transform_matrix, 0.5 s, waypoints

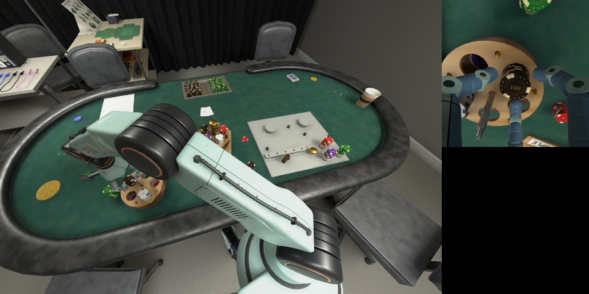R 434 434 870, -1 1 -100, 90 -44 -1, 53, tips 0 -34 147, 29 17 147, -30 17 147. Base. Camera 39 179 1477, 51 -25 -83, -44 -90 0
matrix: 0.439 0.898 -0.009 0.434 0.898 -0.439 0.010 0.434 0.005 -0.012 -1.000 0.870; gripper: 0.053; thumb: 0.000 -0.034 0.147; index: 0.029 0.017 0.147; middle: -0.030 0.017 0.147
base: 0.000 0.000 0.000

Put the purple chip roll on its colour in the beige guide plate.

matrix: 0.439 0.898 -0.009 0.418 0.898 -0.439 0.010 0.379 0.005 -0.013 -1.000 0.941
